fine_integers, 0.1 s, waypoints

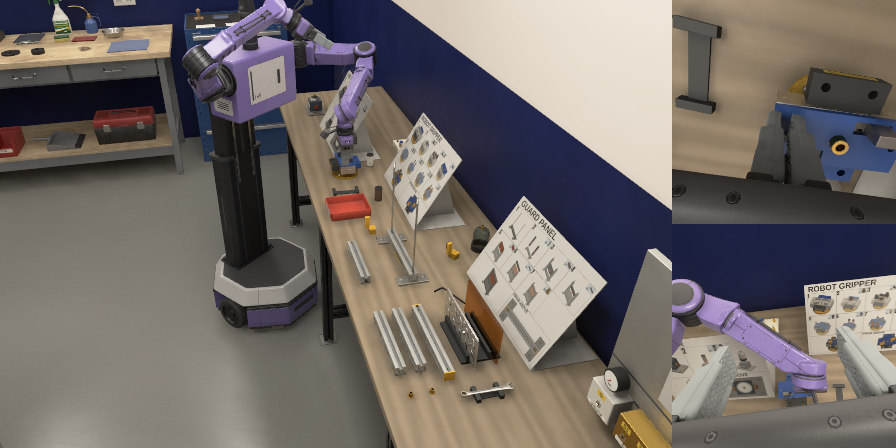R 388 48 560, 47 67 -57, 82 -57 0, 94. L 447 85 82, 0 0 -100, -76 65 0, 8. Base. Camera 1741 -1558 1138, -53 65 -54, 78 63 -2
38834,4790,55995,-21826,-11342,-11361,9400,44739,8506,8182,13051,-28576,28,833,0,0,0

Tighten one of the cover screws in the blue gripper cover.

38897,4874,56010,-21886,-11276,-11386,9400,44469,8794,8184,7000,-30630,-41,41,-18,0,-2
